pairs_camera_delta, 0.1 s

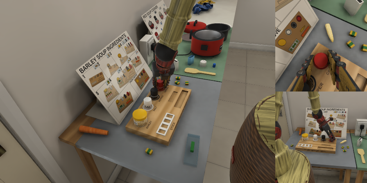R 114 -41 929, 3 40 92, 99 -15 3, 37. Camera 618, -9 -78 -62

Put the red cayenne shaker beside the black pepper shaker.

position x=+0 y=+0 z=+0 rotation rx=-0.1 ry=+0.0 rz=+0.1 grip=+15
